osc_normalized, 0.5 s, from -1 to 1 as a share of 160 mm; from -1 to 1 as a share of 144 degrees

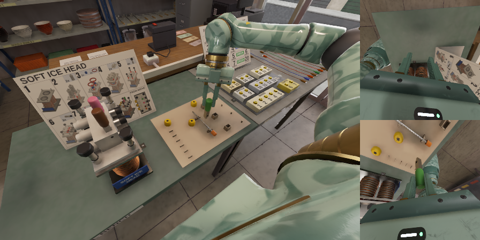R 396 -323 189, -27 26 -93, -70 -72 0, 21. L 538 275 271, -1 -1 -100, 96 -27 -1, 41. Base. Camera 148 -42 520, 54 -35 -76, -54 -84 0

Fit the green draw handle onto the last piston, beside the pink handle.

[0.222, 0.551, 0.358, -0.002, 0.001, 0.000, 1.00, 0.000, 0.000, 0.000, 0.000, 0.000, 0.000, 0.26, 0.000, 0.000, 0.000]
